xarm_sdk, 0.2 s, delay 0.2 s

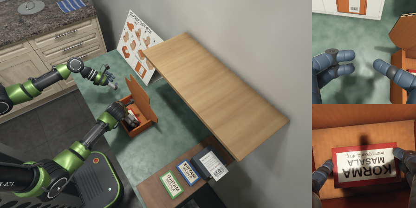R 502 2 25, 38 -6 -92, 0 -100 6, 100, tips 0 -58 146, 12 54 148, -12 63 147. L 522 189 130, 66 8 -75, 7 -100 -4, 26, tips 0 22 129, 12 -21 130, -12 -21 130. Base. Camera 349 -474 925, 30 44 -85, 83 -55 1
right.set_servo_cartesian([502.2, 1.6, 25.4, 176.1, -22.1, 1.2])
right.set_gripper_position(673)
right.move_thumb(0.0, -58.1, 146.2)
right.move_index(11.5, 54.4, 147.6)
right.move_middle(-11.5, 63.3, 146.6)
left.set_servo_cartesian([521.6, 189.2, 129.6, -176.6, -41.3, 1.7])
left.set_gripper_position(175)
left.move_thumb(0.0, 22.1, 129.3)
left.move_index(11.5, -21.0, 130.4)
left.move_middle(-11.5, -21.0, 130.2)
base.move(0.0, 0.0, 0.0)

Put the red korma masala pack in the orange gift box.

right.set_servo_cartesian([502.3, 1.6, 25.1, 176.1, -22.0, 1.2])
right.set_gripper_position(746)
right.move_thumb(0.0, -65.0, 146.0)
right.move_index(11.5, 63.2, 147.5)
right.move_middle(-11.5, 69.6, 146.2)
left.set_servo_cartesian([521.6, 189.2, 129.5, -176.5, -41.3, 1.7])
left.set_gripper_position(176)
left.move_thumb(0.0, 22.3, 128.7)
left.move_index(11.5, -21.1, 130.3)
left.move_middle(-11.5, -21.1, 130.1)
base.move(-0.1, 0.0, 0.0)
